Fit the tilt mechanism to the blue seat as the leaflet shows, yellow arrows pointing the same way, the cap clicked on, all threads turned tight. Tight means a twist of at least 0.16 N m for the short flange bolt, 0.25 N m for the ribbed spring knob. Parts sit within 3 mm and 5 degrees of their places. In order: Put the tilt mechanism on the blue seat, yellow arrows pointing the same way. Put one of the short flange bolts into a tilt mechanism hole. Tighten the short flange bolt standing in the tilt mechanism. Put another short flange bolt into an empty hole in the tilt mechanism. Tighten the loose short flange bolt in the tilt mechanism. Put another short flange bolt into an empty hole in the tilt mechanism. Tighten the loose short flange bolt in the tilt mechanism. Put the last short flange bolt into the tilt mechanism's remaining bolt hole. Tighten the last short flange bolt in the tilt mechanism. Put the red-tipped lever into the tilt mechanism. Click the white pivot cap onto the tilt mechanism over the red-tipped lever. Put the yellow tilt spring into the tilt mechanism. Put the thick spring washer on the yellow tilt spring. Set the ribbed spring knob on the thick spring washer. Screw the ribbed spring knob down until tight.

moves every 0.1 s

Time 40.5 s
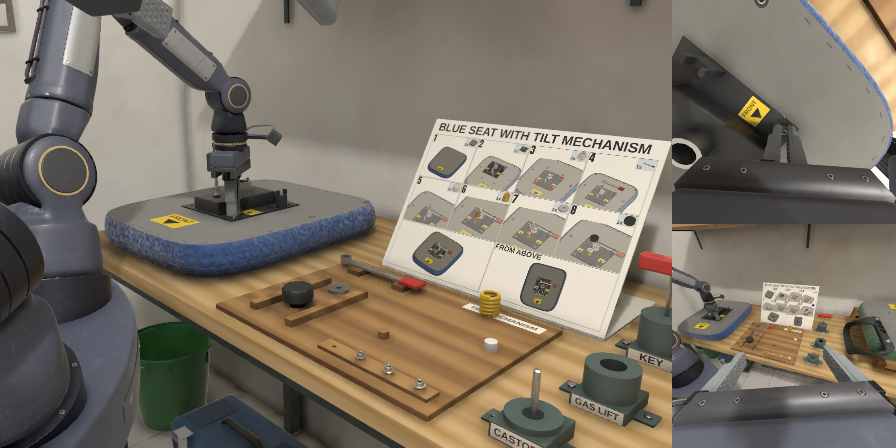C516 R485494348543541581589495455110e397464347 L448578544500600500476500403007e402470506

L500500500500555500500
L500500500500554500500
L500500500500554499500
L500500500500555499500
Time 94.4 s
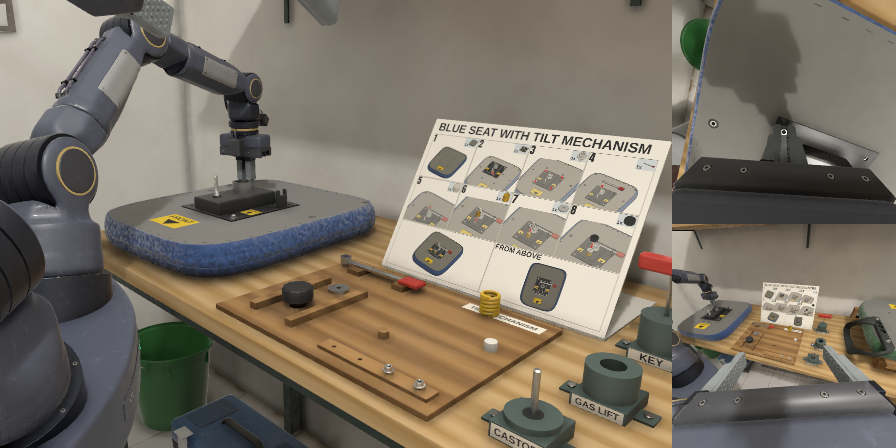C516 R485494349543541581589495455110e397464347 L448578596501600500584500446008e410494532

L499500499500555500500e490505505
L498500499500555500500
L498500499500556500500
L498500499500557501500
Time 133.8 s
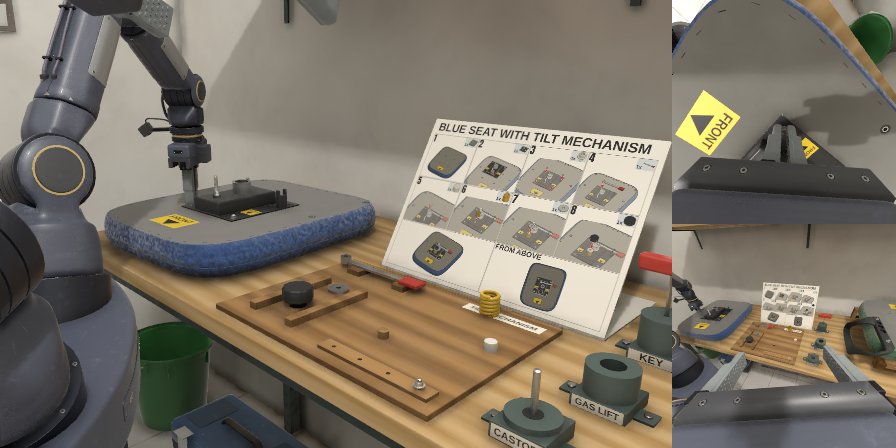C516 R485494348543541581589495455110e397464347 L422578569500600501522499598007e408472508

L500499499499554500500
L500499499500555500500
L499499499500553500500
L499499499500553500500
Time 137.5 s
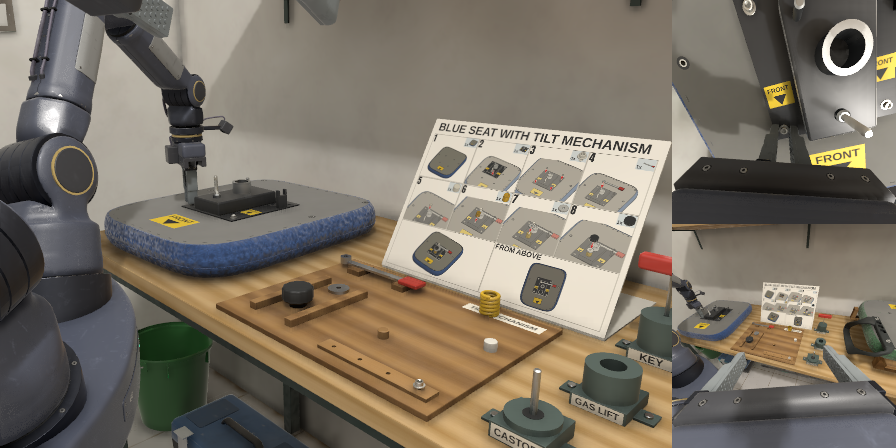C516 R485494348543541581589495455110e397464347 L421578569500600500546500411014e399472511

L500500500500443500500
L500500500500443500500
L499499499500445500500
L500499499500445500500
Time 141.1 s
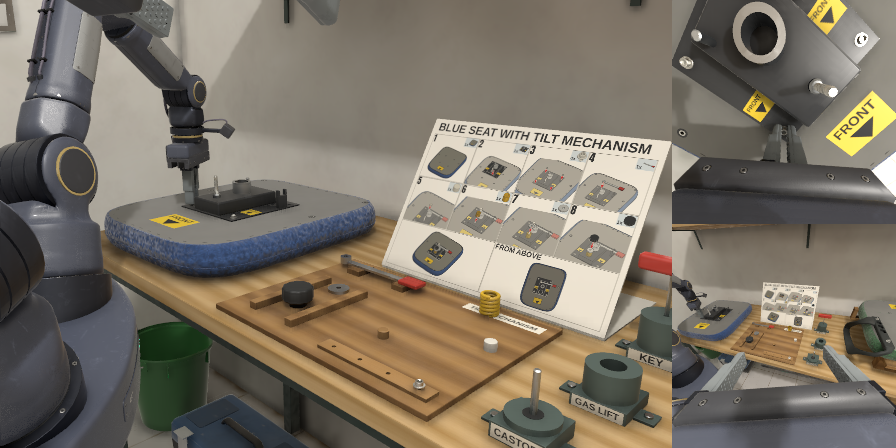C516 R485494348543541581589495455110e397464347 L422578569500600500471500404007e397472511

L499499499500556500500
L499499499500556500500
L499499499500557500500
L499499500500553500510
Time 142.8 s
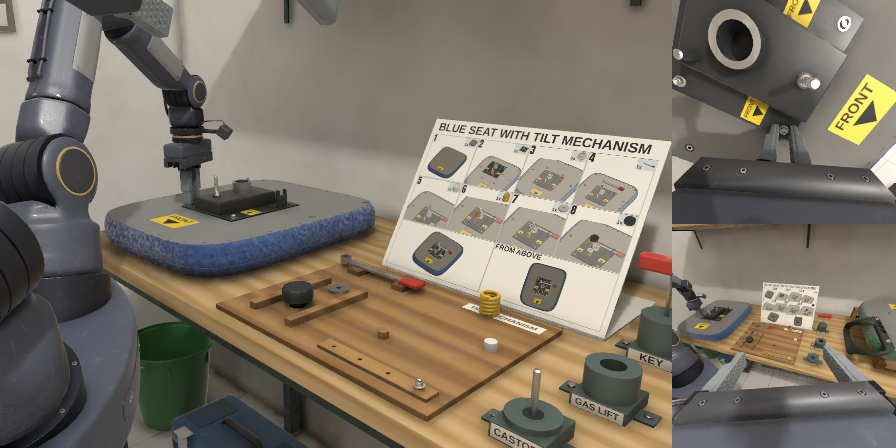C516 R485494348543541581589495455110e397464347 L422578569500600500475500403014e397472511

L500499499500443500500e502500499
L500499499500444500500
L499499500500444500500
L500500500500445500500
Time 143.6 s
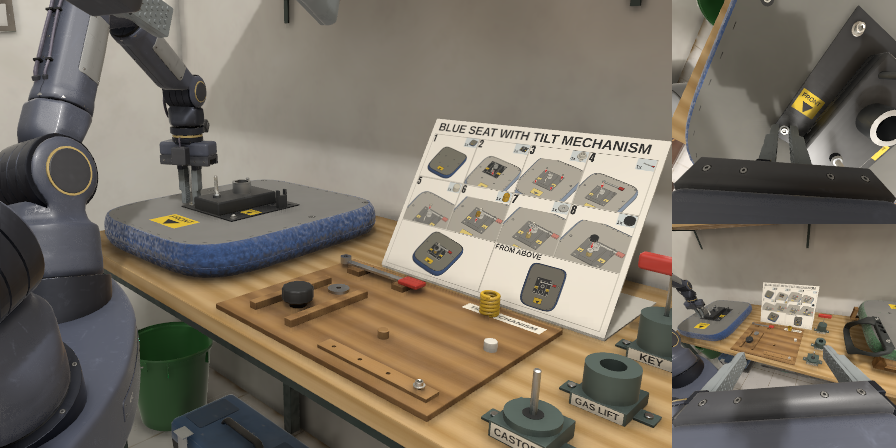C516 R485494348543541581589495455110e397464347 L422578569500600500597500475014e402472510

L500500500501444500500
L500500499500445500500
L500499499500445499500
L499499500500444500500
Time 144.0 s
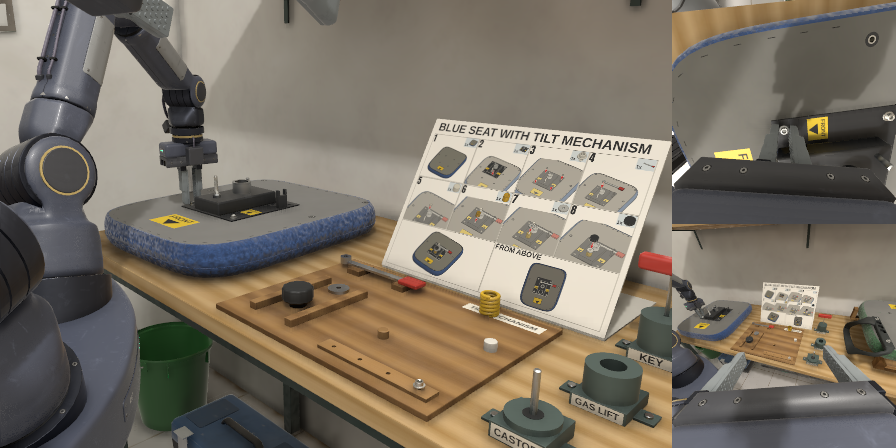C516 R485494348543541581589495455110e397464347 L422578569500600500577500564014e404472509

L499500500500445500500
L500500500500445500500
L500499499500444500500
L500499499500444500486
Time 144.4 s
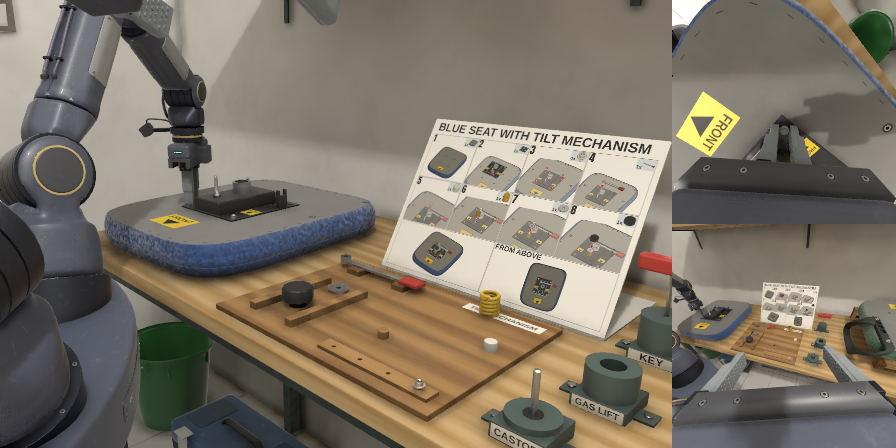C516 R485494348543541581589495455110e397464347 L422578569500600500504500600014e408472508

L499499499500445500500
L499500500501448500500e506500499
L500500500501466500500
L500499499500491500500
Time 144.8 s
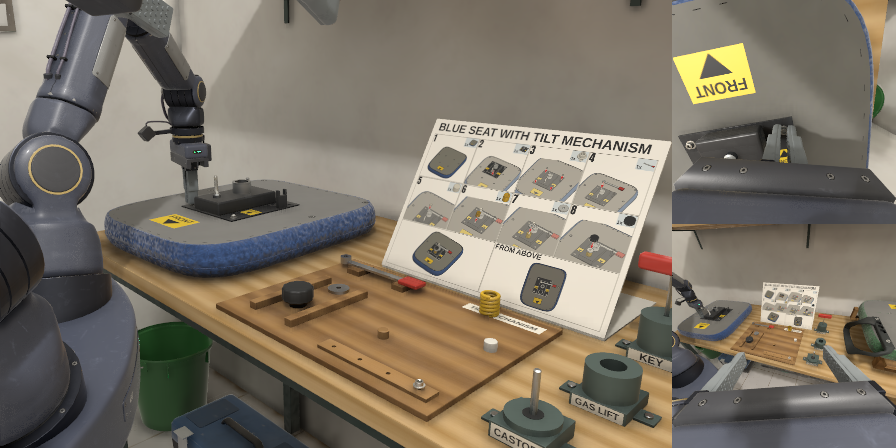C516 R485494348543541581589495455110e397464347 L422578569500600500447500585008e411472508

L499499499500522500500
L499500499500545500500
L499500499500554500500
L499500499500555500500
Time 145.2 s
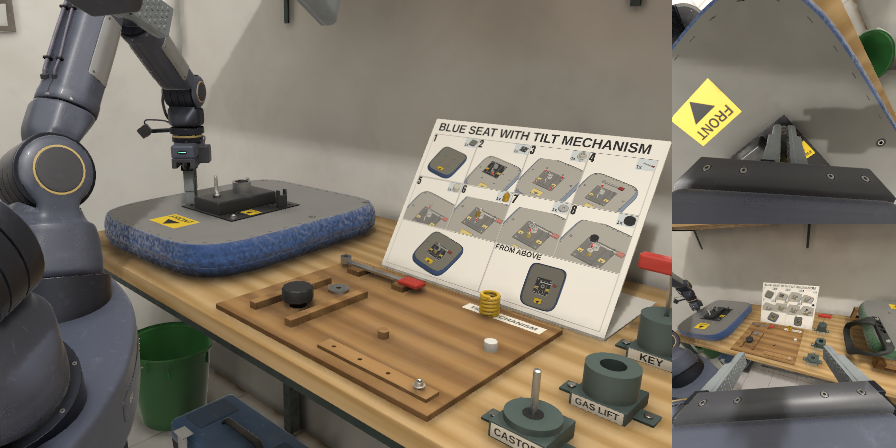C516 R485494348543541581589495455110e397464347 L422578569500600500509500600008e408472508

L500500499500556500500
L500500499500556500500
L499500499500556500500
L499499499500557500500
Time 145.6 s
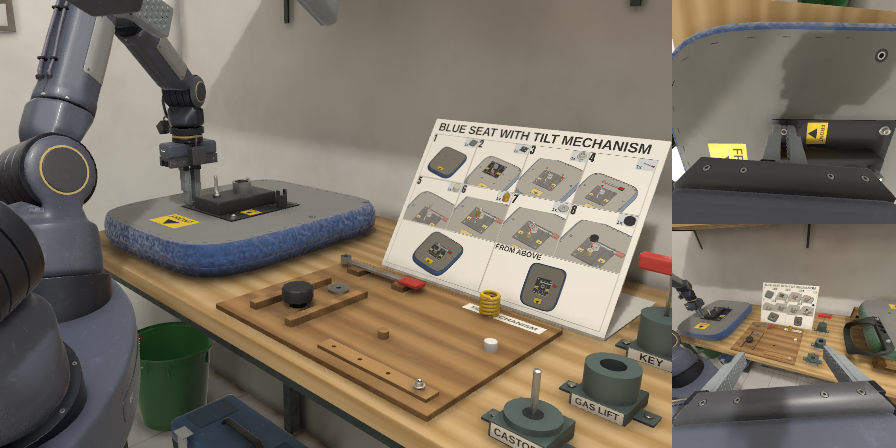C516 R485494348543541581589495455110e397464347 L422578569500600500574499568008e405472509

L499499499500555500500
L499500499500556501500
L499500499500555501500
L499500499500556500500
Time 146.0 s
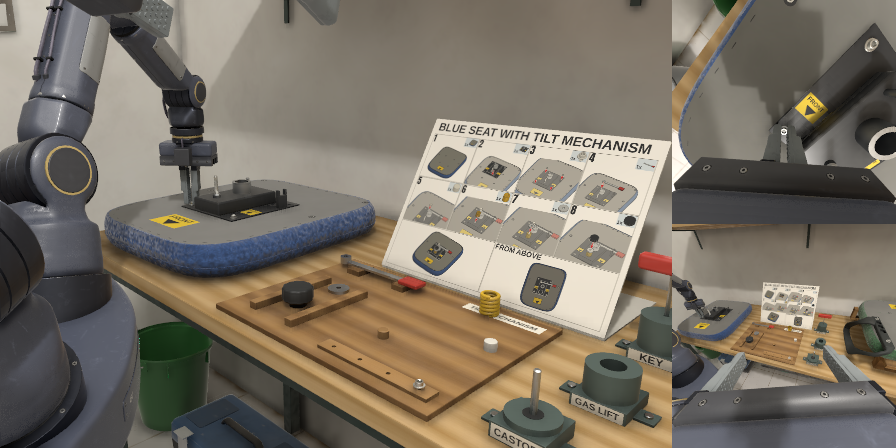C516 R485494348543541581589495455110e397464347 L422578569500600501598500480007e402472510

L499500499499555500500
L499499499500555501500
L499499499500556500500
L499500499500556500500
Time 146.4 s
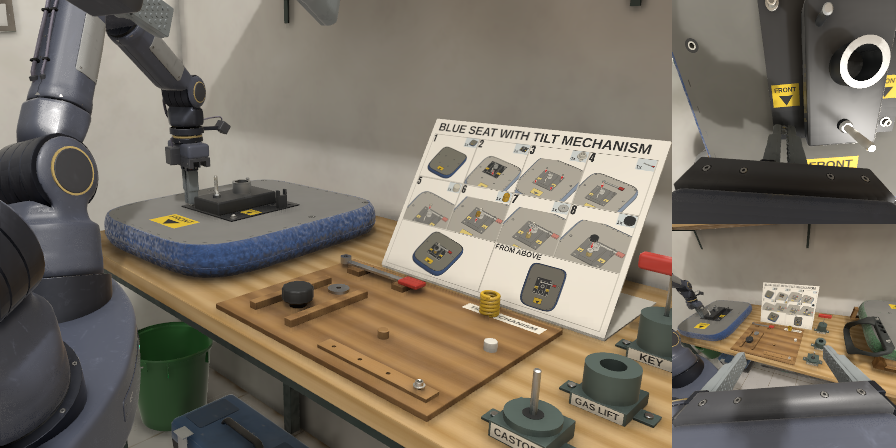C516 R485494348543541581589495455110e397464347 L422578569501600500552500414007e399472511

L500500499500555501500
L500500499500557501500
L500500499500556500500
L499499499500556500500
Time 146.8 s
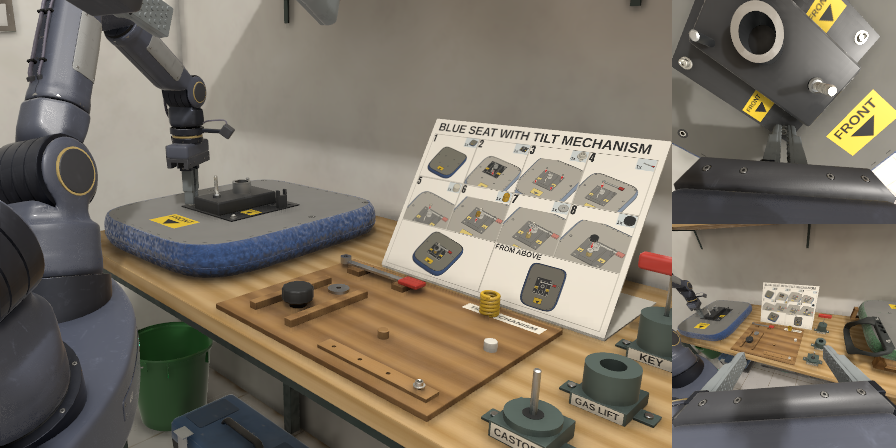C516 R485494348543541581589495455110e397464347 L422578569500600500471500404007e397472511

L499499499500555500500
L499499499500556500500
L499500499500556500500
L499500499500552500510
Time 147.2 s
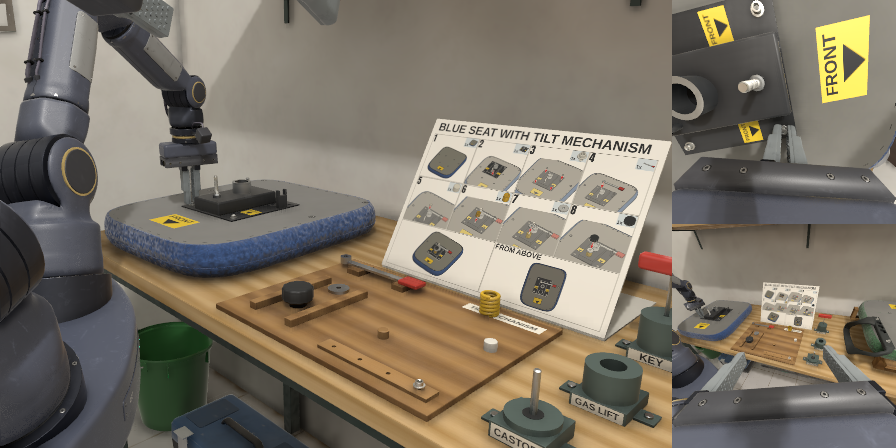C516 R485494348543541581589495455110e397464347 L422578569500600500410501457007e395473512

L499499499500532500507
hold
hold
hold
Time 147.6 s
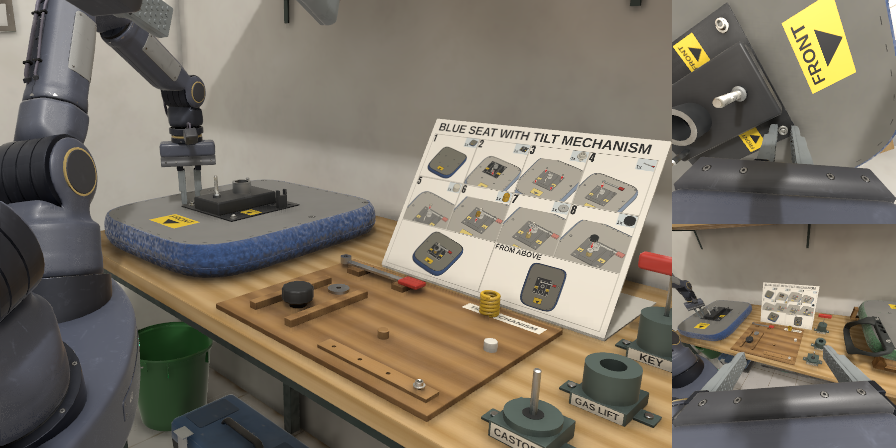C516 R485494348543541581589495455110e397464347 L421578569500600500403500476014e394473512

L500500500
hold
hold
hold
L500499500500477500500
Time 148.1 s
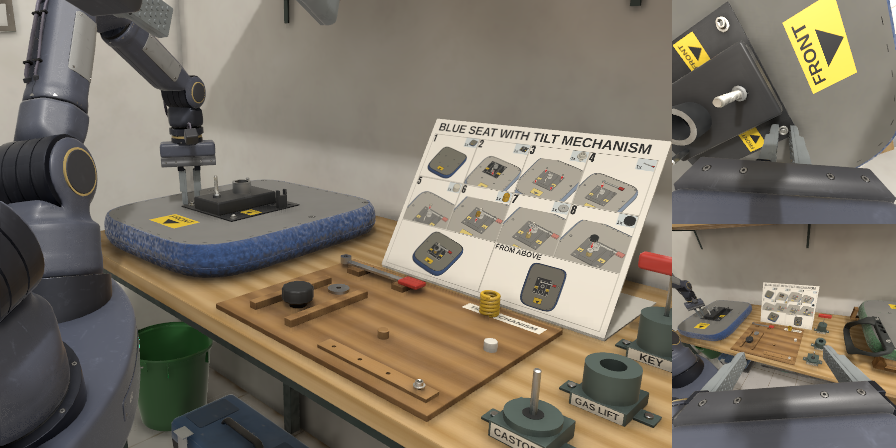C516 R485494348543541581589495455110e397464347 L421578569500600500403500475014e394473512

L500499500500454500500
L500499499500446500500
L500499499500445500500
L500499499500443500500
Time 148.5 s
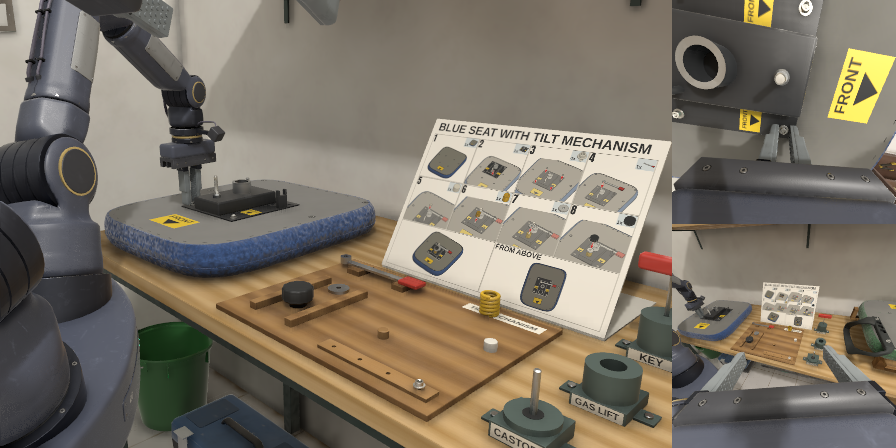C516 R485494348543541581589495455110e397464347 L421578569500600500446500416014e397472511

L500500500500443500500
L500500500500444500500e502500500
L500500500500444500500
L499499499500444500500
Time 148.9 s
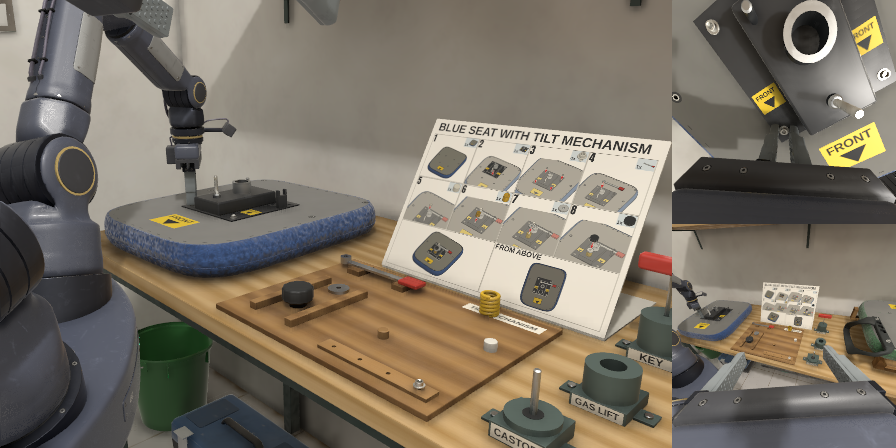C516 R485494348543541581589495455110e397464347 L421578569500600500527500404014e398472511

L500499499500445500500
L500499499500445500500
L500500500500444500500
L500499500500443499500
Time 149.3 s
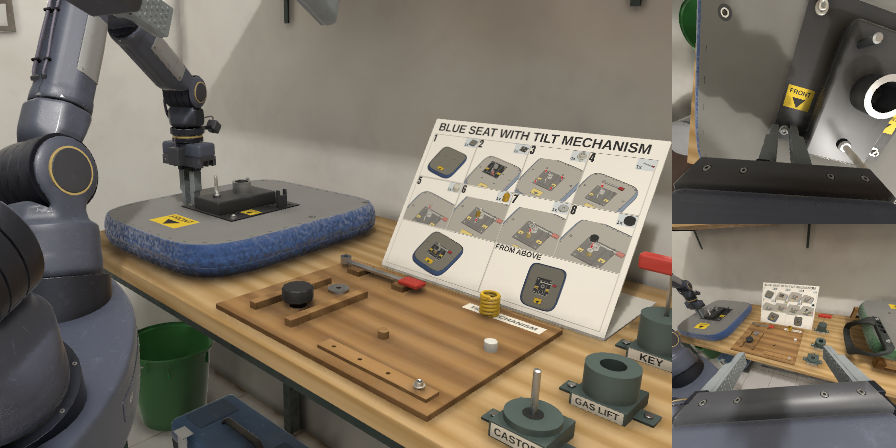C516 R485494348543541581589495455110e397464347 L422578569500600500589500455014e401472511

L499499499500444500500
L499499499500445500500
L500500499500443500500
L500500500500444500500
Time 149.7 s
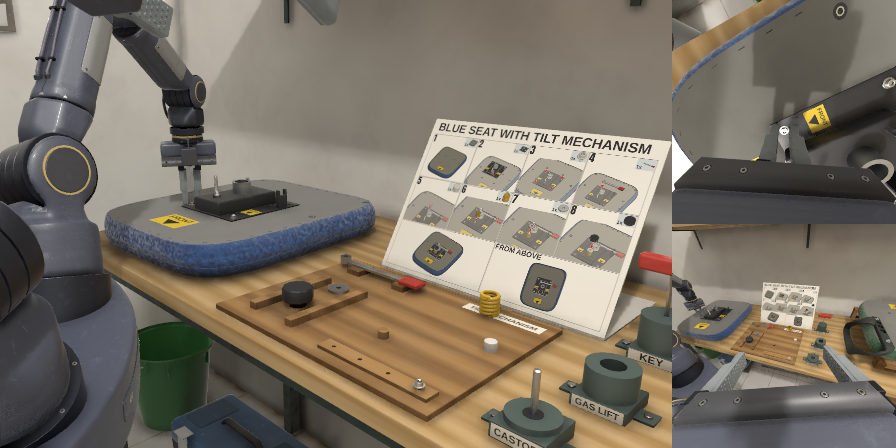C516 R485494348543541581589495455110e397464347 L422578569500600500593500536014e404472510

L500500500500444500500
L500499499500444500500
L499499499500444500486
L499499499501444500500
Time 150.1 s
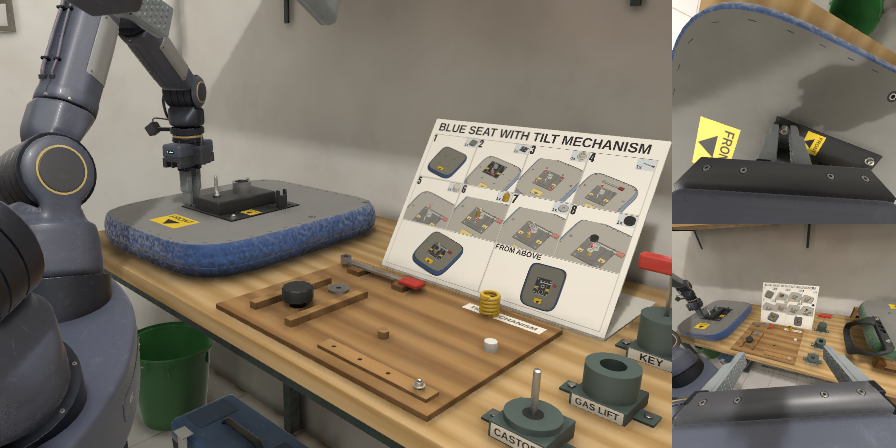C516 R485494348543541581589495455110e397464347 L422578569500600500534500594014e407472509

L500500500501449500500
L500500500500468500500
L500500499500493500500
L499500499500521500500
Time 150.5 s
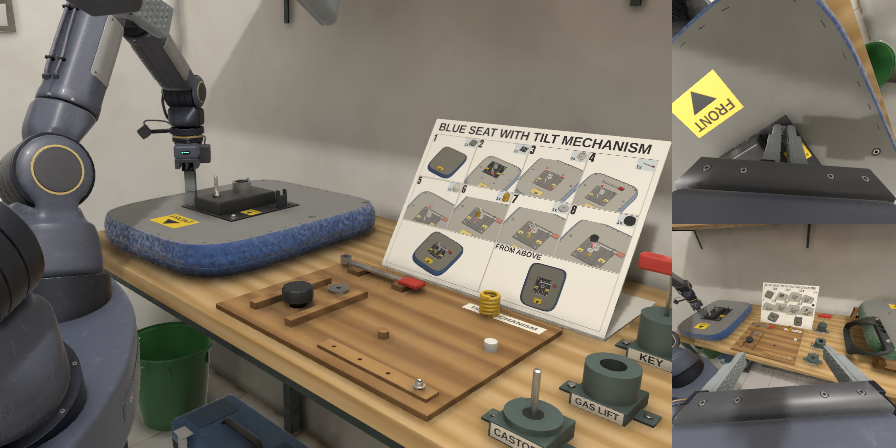C516 R485494348543541581589495455110e397464347 L422578569500600500488500599008e409472508

L499500499500544500500
L499500499500554500500
L499500499500556500500
L500500499499556500500
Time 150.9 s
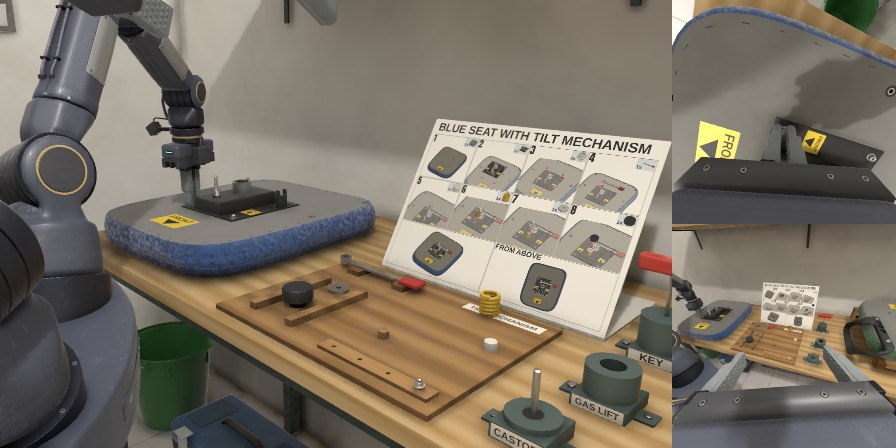C516 R485494348543541581589495455110e397464347 L422578569500600501558499582007e406472509

L500500499499556500500
L499500499500556500500
L499500499500556500500
L499500499500555500500
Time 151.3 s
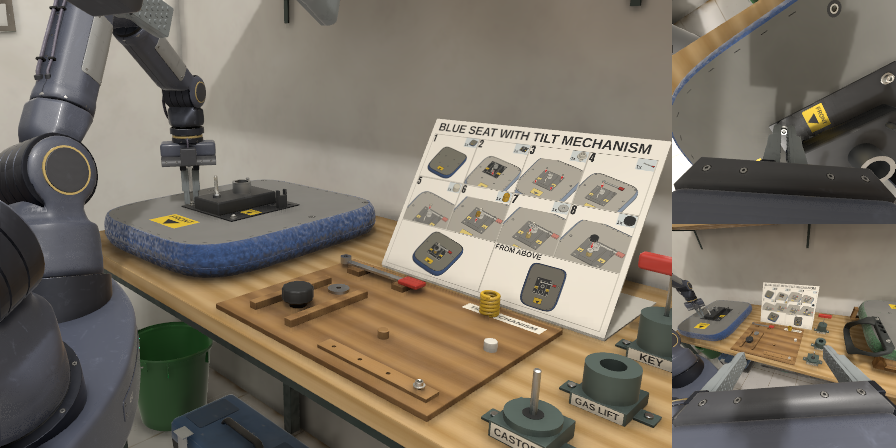C516 R485494348543541581589495455110e397464347 L422578569500600500598500522007e403472510

L499500499500555500500
L499500499500556500500
L499500499500556500500
L499500499500555500500
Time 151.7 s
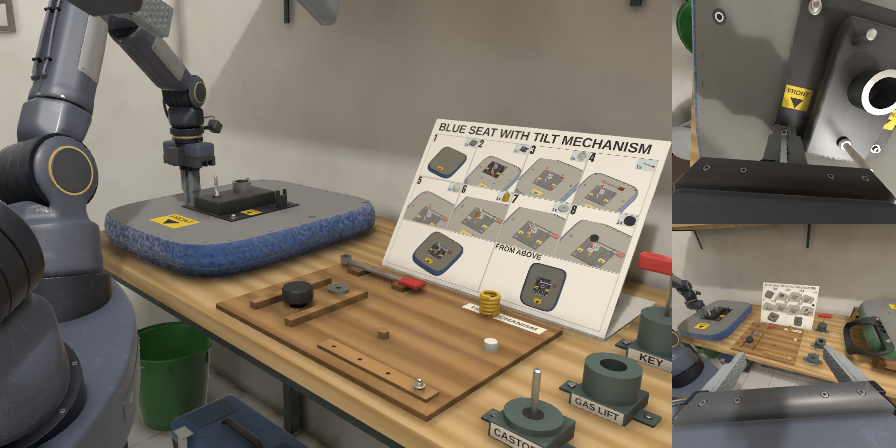C516 R485494348543541581589495455110e397464347 L422578569500600500575500434007e400472511

L499500499500555501500
L499500499500557500500
L499500499500556500500
L499500499500555500500
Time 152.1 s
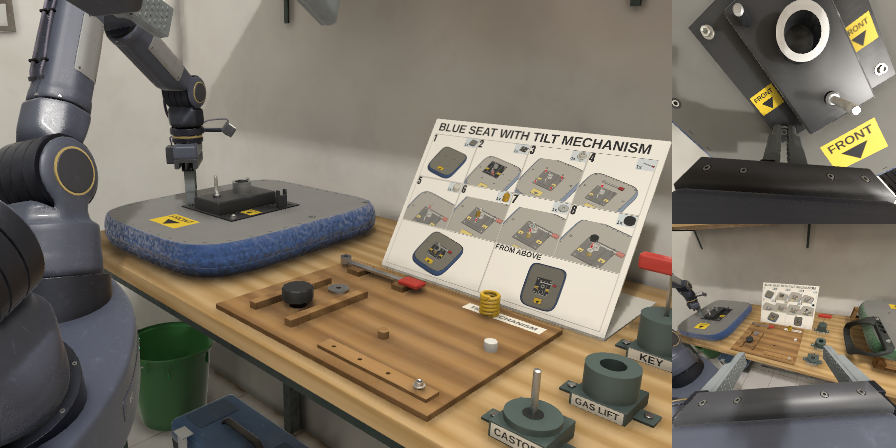C516 R485494348543541581589495455110e397464347 L422578569500600500501500400007e398472511

L499500499500555500500
L499500499500556500500
L499500499500555500500
L499500499500556500500
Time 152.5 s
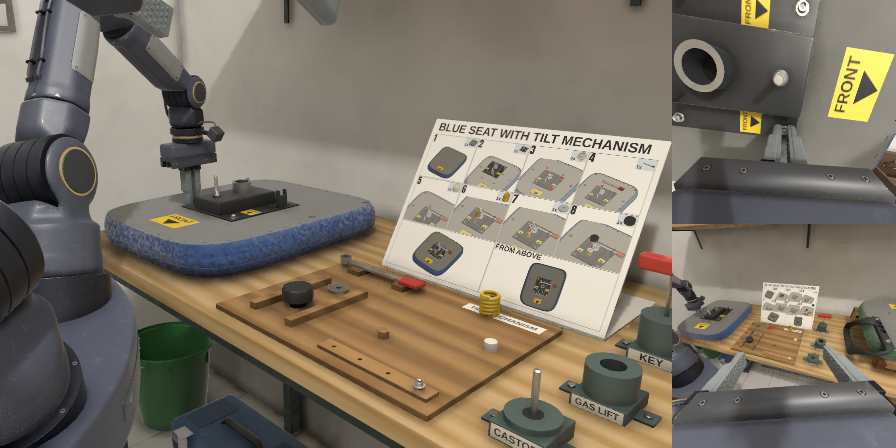C516 R485494348543541581589495455110e397464347 L422578569500600500428500431007e396473512

L499500499501553500510e492502502
L499500499501534500507
hold
L500499500500501500500
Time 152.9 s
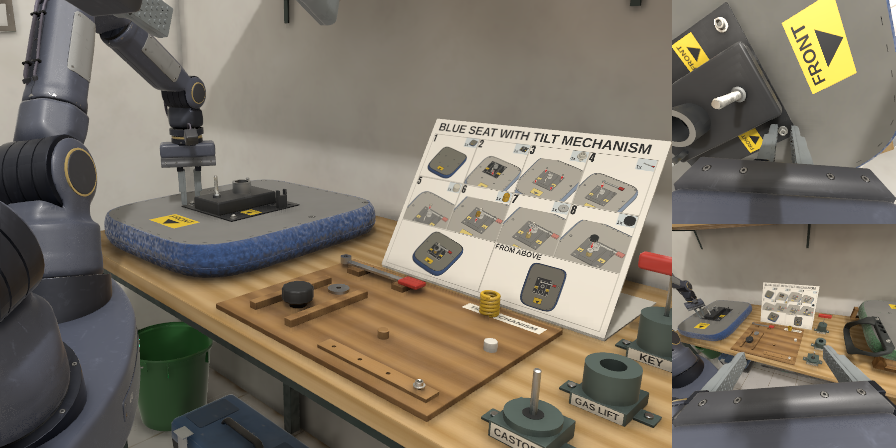C516 R485494348543541581589495455110e397464347 L421579569500600500403500475017e394473512

hold
L500499500500500500500
hold
hold
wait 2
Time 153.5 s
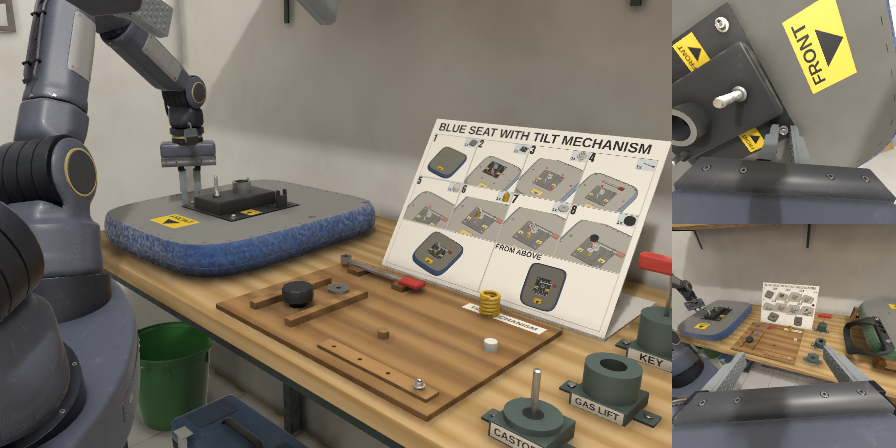C516 R485494348543541581589495455110e397464347 L421578569500600500403500476014e394473512

L500500500500477500500
L500500500500453500500
L500499499500444500500
L500499499500444500500
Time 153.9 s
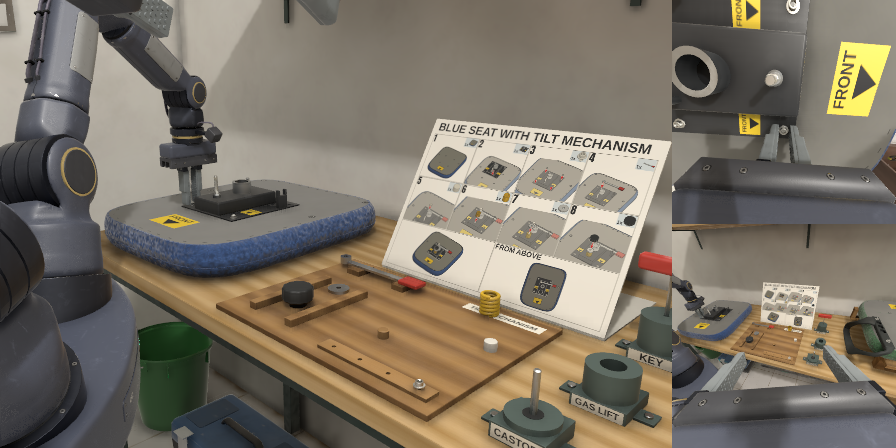C516 R485494348543541581589495455110e397464347 L422578569500600500438500421014e395473512

L500499500500444500500
L500500500500445500500
L500500499500444500500
L499500499500444500500
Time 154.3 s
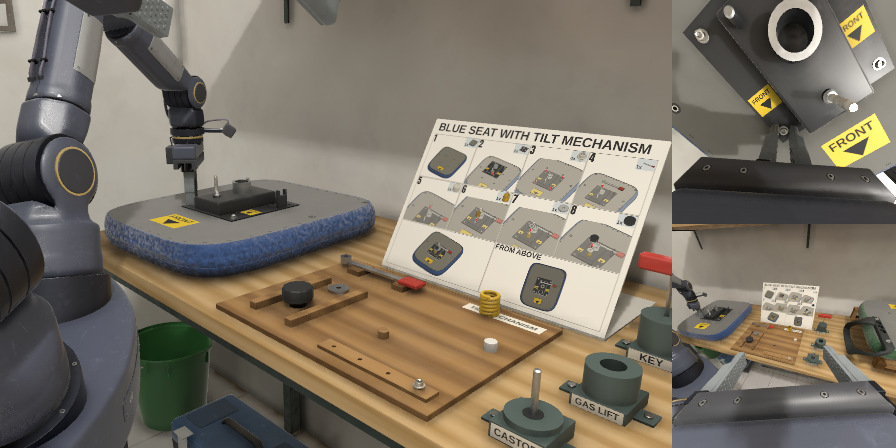C516 R485494348543541581589495455110e397464347 L422579569500600500517500401014e398473511

L499499500500445500500
L500499500500444500500
L500499499500444500500
L500500499500444500500
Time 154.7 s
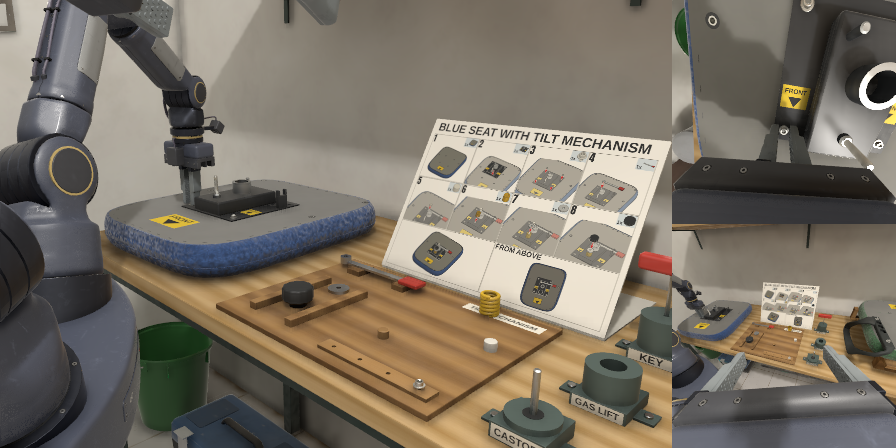C516 R485494348543541581589495455110e397464347 L422578569500600500584500446014e400472511

L499500500500444500500
L500499500500444500500
L500499499500445500500
L500499499500443500500
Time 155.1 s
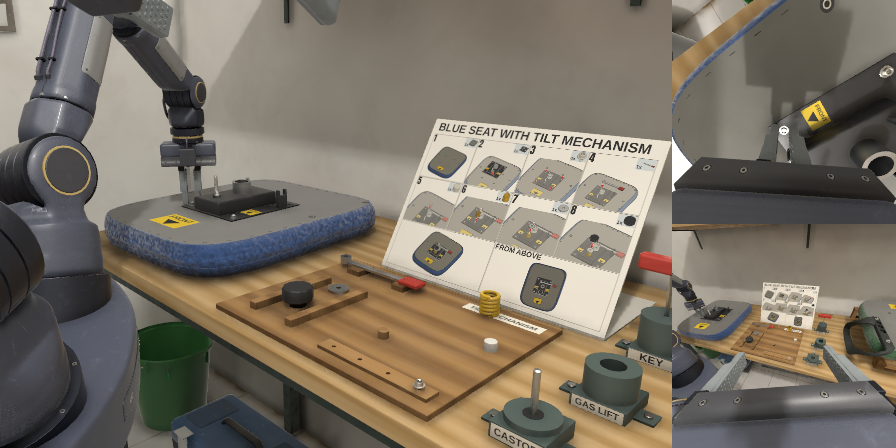C516 R485494348543541581589495455110e397464347 L422578569500600500599500516014e403472510

L499500499500444500500
L499500500500444500500e504500499
L500500500500444500500
L500499500500444500486
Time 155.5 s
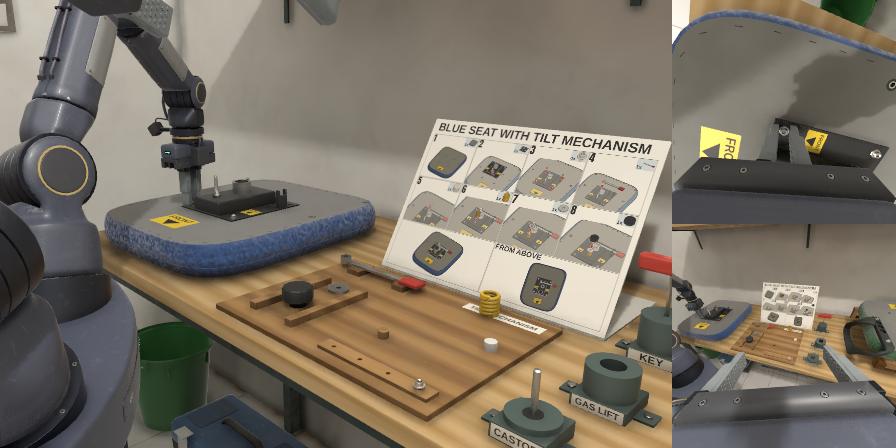C516 R485494348543541581589495455110e397464347 L422579569500600500545500590014e406472509

L500499499500444500500
L499499499501448500500
L499499499501467500500
L500499499500492500500
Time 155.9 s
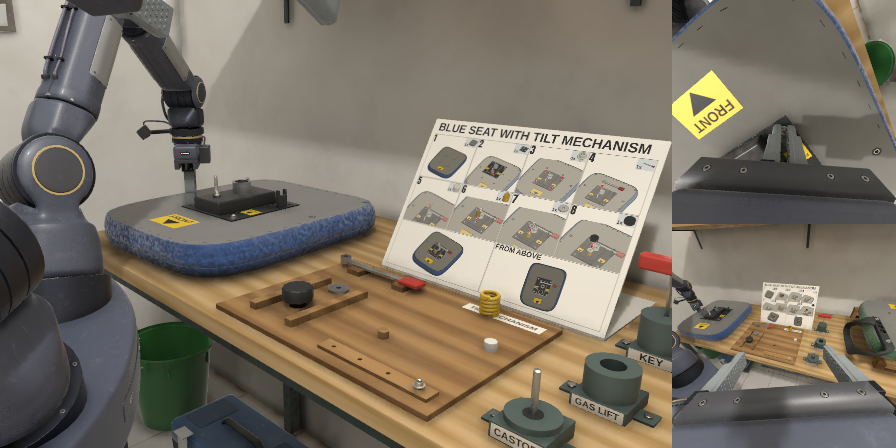C516 R485494348543541581589495455110e397464347 L422578569500600500487500599008e409472508

L500499499500521500500
L500499499500545500500
L500499499500554500500
L500500499500556500500
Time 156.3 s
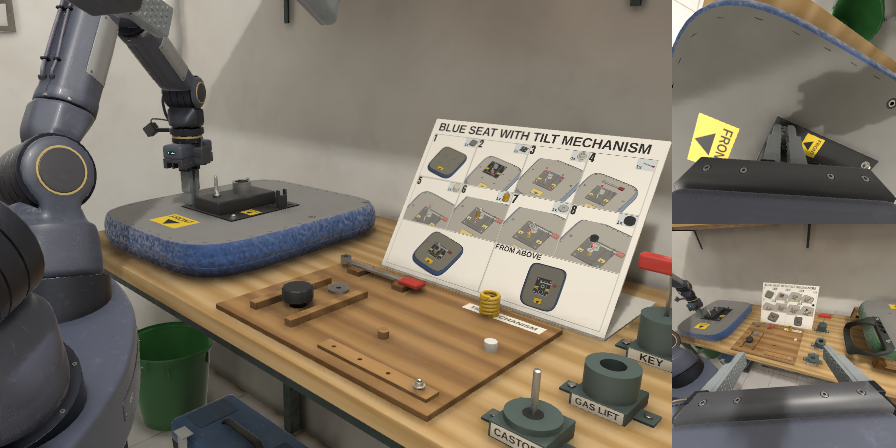C516 R485494348543541581589495455110e397464347 L422578569500600501549499587007e407472509

L500500499500557500500
L500500499499555500500
L500500499499555500500
L499499499500555500500
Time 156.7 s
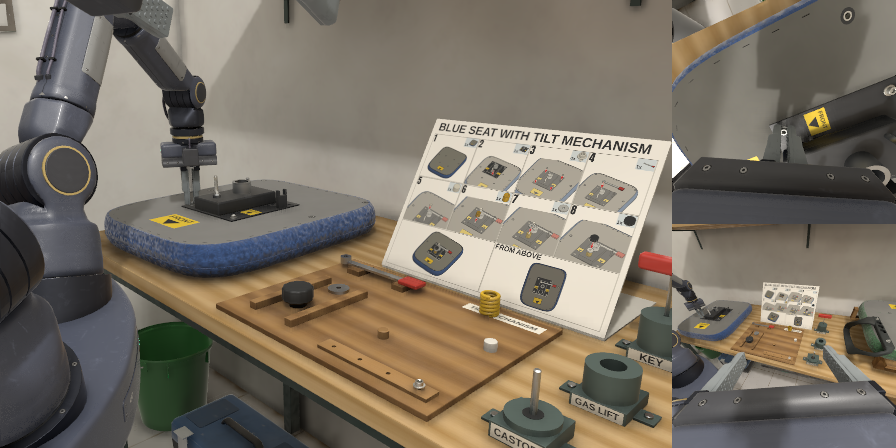C516 R485494348543541581589495455110e397464347 L422578569500600500595500532007e404472510

L499500499500556500500
L499500499500557500500
L499500499500555500500
L499500499500555500500
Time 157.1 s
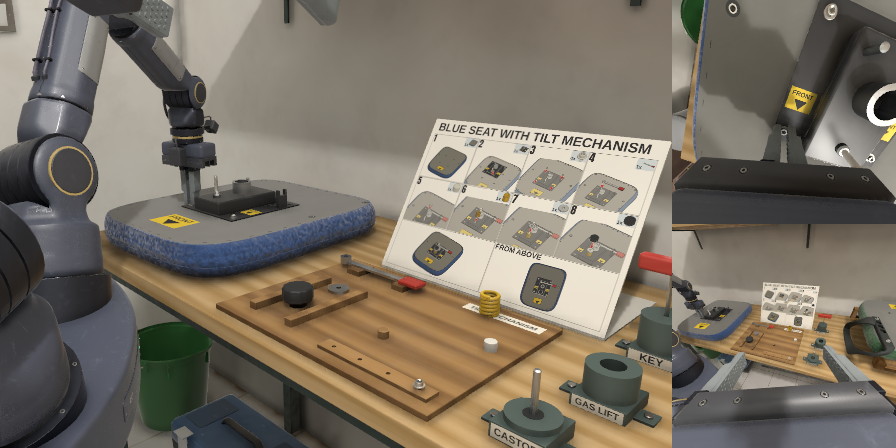C516 R485494348543541581589495455110e397464347 L422579569500600500588500452007e401472511

L499500499500556500500
L499499499500556500500
L499500499500556501500
L499500499500555501500
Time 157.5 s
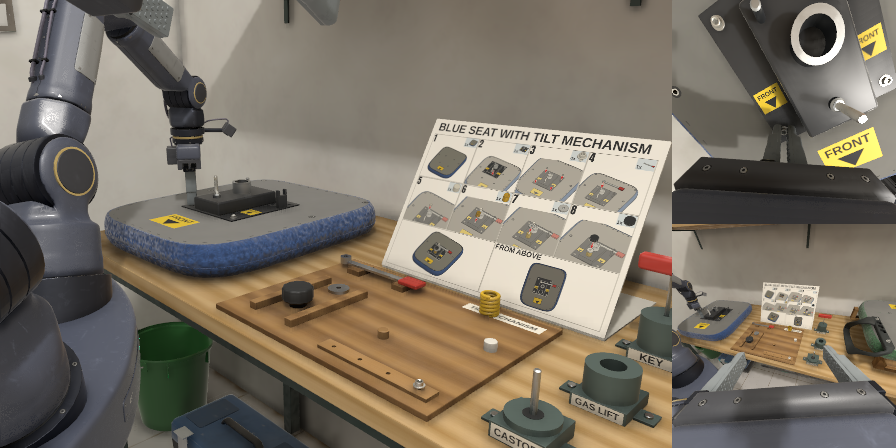C516 R485494348543541581589495455110e397464347 L422579569500600500512500401007e398473511

L499500499500556500500
L499500499500557500500
L499500499500556500500
L499499499500556500500
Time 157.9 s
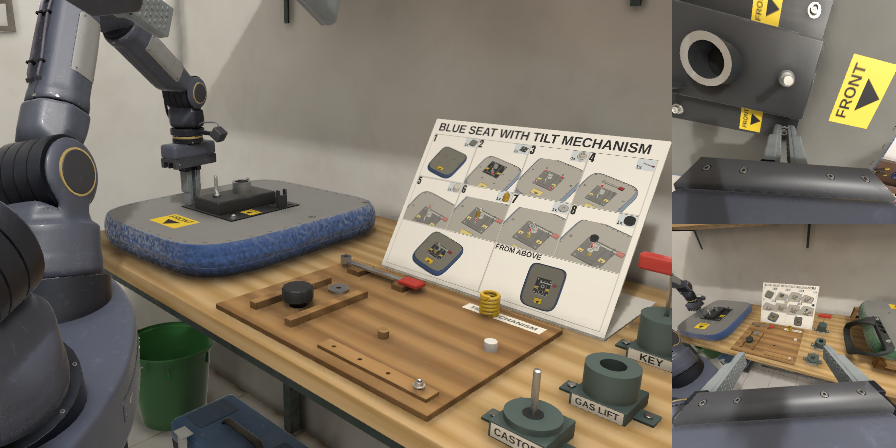C516 R485494348543541581589495455110e397464347 L422579569500600500434500425007e396473512

L499499500500555500500
L499499500500552500510
L499499500500532500507
L499499500500511500500
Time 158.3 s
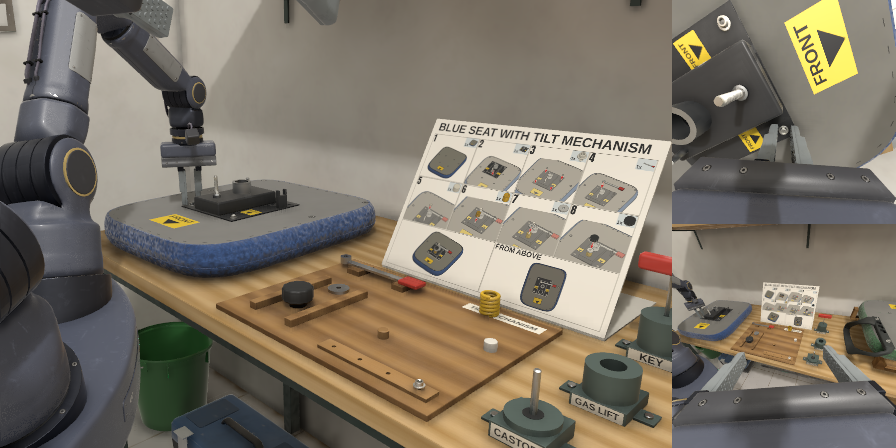C516 R485494348543541581589495455110e397464347 L421579569500600500403500475017e394473512

hold
hold
hold
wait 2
L500500499500477500500
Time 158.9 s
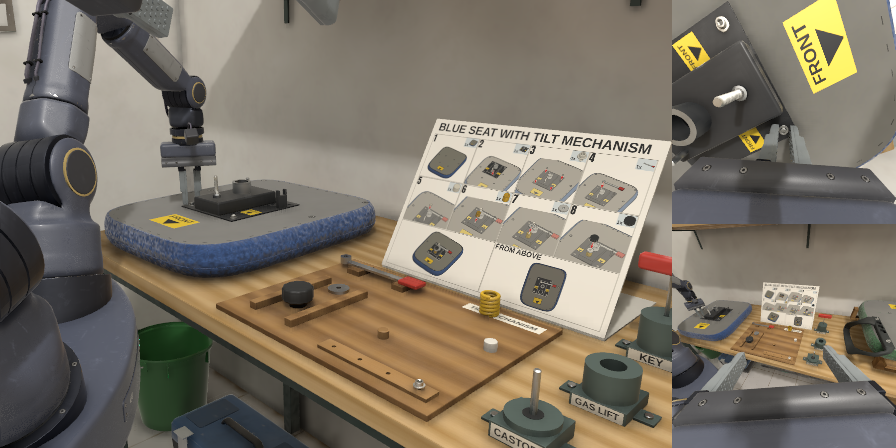C516 R485494348543541581589495455110e397464347 L421579569500600500403500475014e394473512

L500500499500454500500
L500499499501446500500
L500499500501446500500
L500499500500445500500e502500500
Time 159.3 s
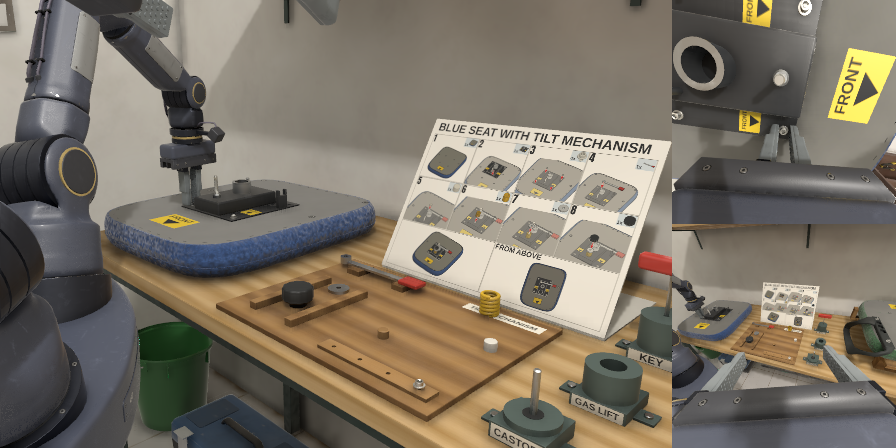C516 R485494348543541581589495455110e397464347 L422579569500600501445501416014e396473511

L500500500500445500500
L499500500500446500500
L500499499500446500500
L500499499500446500500
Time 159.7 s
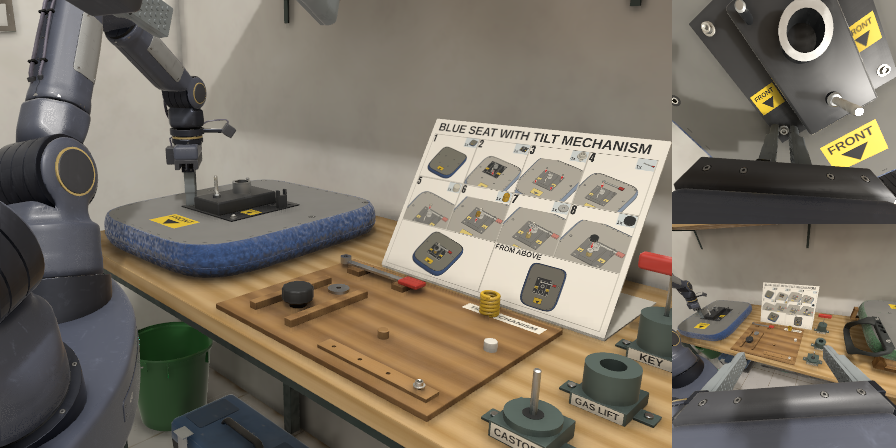C516 R485494348543541581589495455110e397464347 L422579569500600500523500403014e398473511

L500499499500445500500
L500500500500445499500
L499500500500444500500
L499499499500445500500
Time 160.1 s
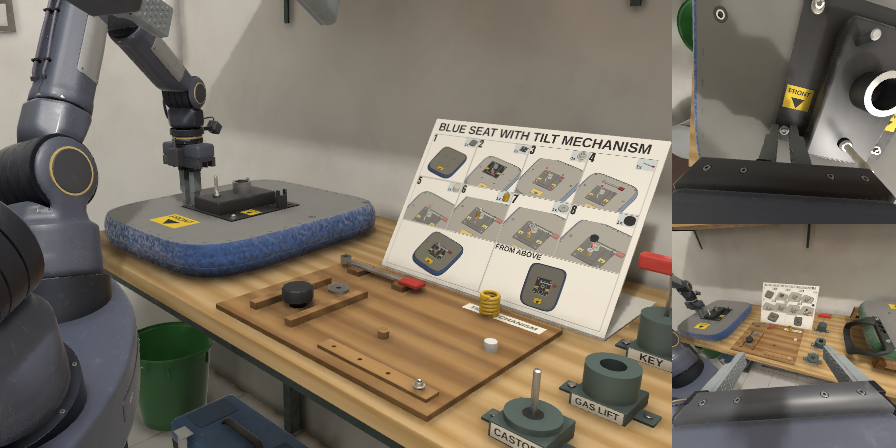C516 R485494348543541581589495455110e397464347 L421579569500600500588500452014e401472511

L500499499500446500500
L500499500500445500500
L500499500500446500500
L500500499500445500500
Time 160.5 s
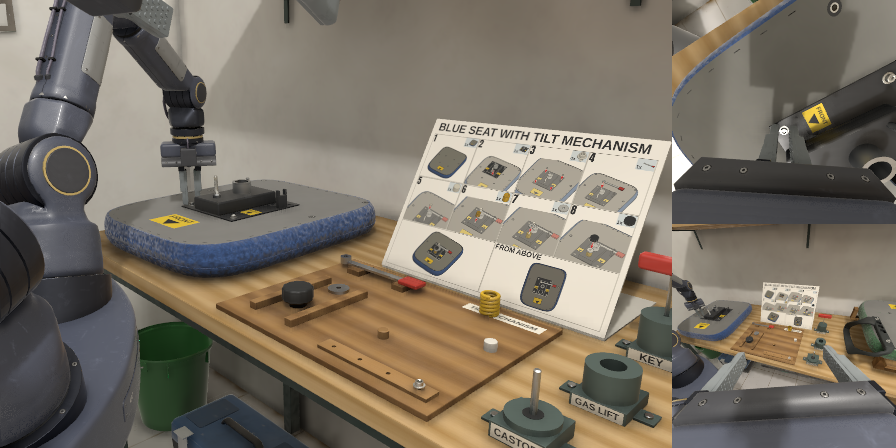C516 R485494348543541581589495455110e397464347 L422578569500600500598500522014e404472510

L499500499500446500500
L500500500500444500500
L500499500501446500486
L500499499501447500500
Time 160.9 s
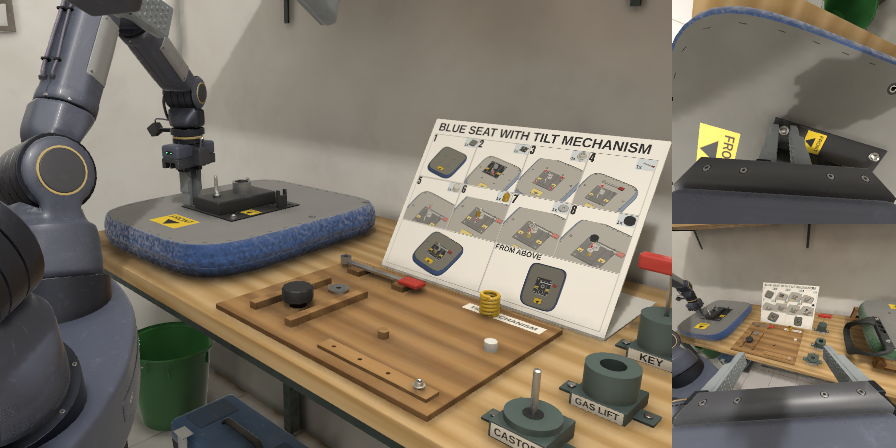C516 R485494348543541581589495455110e397464347 L422579569500600500541500591014e407472509

L499499499500450500500
L499500499500468500500
L499500499500492500500
L499500499500521500500
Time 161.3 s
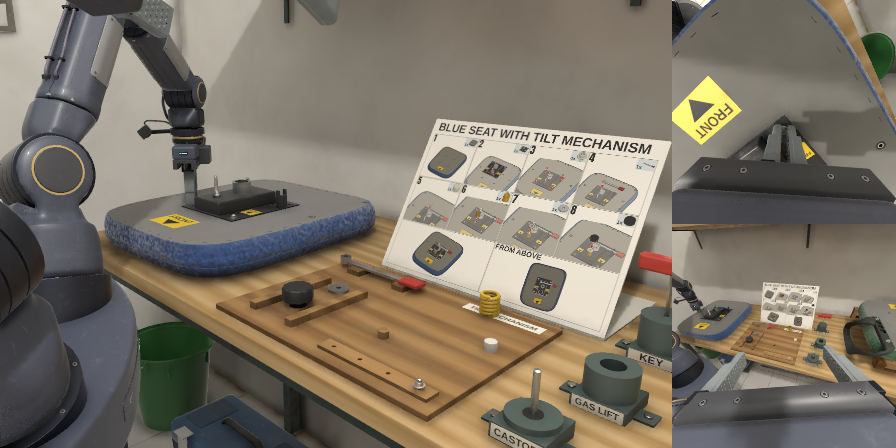C516 R485494348543541581589495455110e397464347 L422579569500600500496500600007e409472508

L499500499500544500500
L499500499500553500500
L499500499500556500500
L499500499500555500500
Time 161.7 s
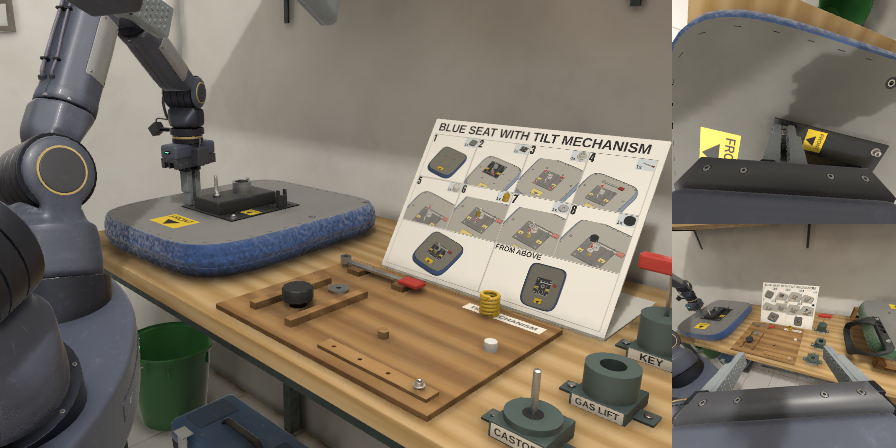C516 R485494348543541581589495455110e397464347 L422579569500600500563500578007e406472509

L499500499500557500500
L499500499500555500500
L499500499500555500500
L499500499500555501500
